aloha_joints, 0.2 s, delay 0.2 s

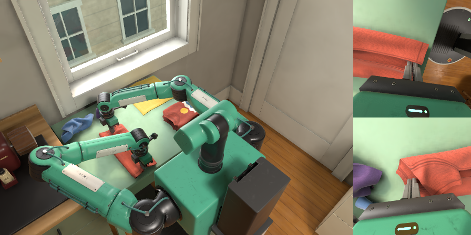R joints 89 3 -100 61 94 -81 -32, 685 49 775, 0 0 -100, -100 0 0, 1. L joints 99 25 -110 126 -93 73 9, 398 55 775, -1 1 -100, -100 1 1, 4. Torso joints 489. Base. Camera -249 412 1912, 51 -44 -74, -65 -76 1
[1.720, 0.441, -1.918, 2.200, -1.625, 1.270, 0.159, 0.04, 1.561, 0.053, -1.743, 1.068, 1.647, -1.412, -0.555, 0.01, 0.489, 0.000, 0.000, 0.000]

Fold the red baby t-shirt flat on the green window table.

[1.719, 0.441, -1.921, 2.205, -1.638, 1.268, 0.168, 0.00, 1.564, 0.042, -1.730, 1.035, 1.663, -1.439, -0.580, 0.14, 0.489, 0.000, 0.000, 0.000]
